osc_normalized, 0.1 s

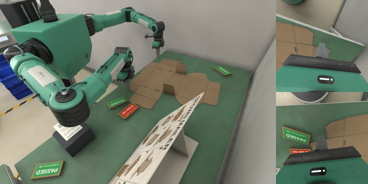R 464 -46 828, 1 -1 -100, 24 97 0, 0. L 563 380 830, 1 0 -100, 23 97 0, 0. Base. Camera 741 -626 1339, -26 71 -66, 95 29 -7

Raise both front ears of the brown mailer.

[-0.004, 0.004, -0.006, 0.000, 0.000, 0.000, 0.99, -0.006, -0.002, -0.004, 0.000, 0.000, 0.000, 1.00, 0.000, 0.000, 0.000]
